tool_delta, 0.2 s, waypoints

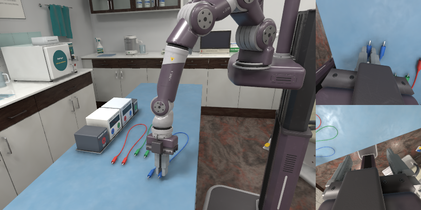R 156 150 1127, -5 100 3, 39 0 92, 94. L -4 454 534, -4 98 -21, -90 5 44, 12. Base. Camera 482, -1 37 93, 100 4 0

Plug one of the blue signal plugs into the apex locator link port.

R500501500500500500500 L498511471496501517488 B500500500
